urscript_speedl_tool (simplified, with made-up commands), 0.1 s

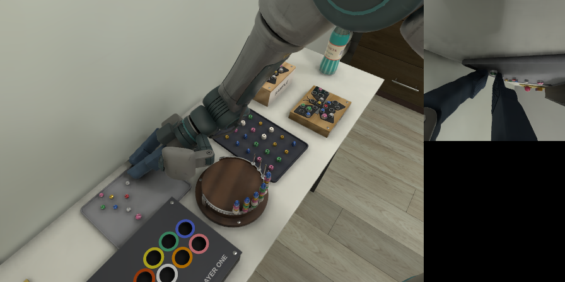R -173 542 350, -81 51 -30, 28 -11 -95, 14. Base. Camera 565, 0 78 63, 100 0 0

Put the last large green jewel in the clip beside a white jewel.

speedl(in_tool([0.000, 0.000, 0.000, 0.00, 0.00, 0.00]), a=5)
rq_move(227)
set_base([0.000, 0.000, 0.00])
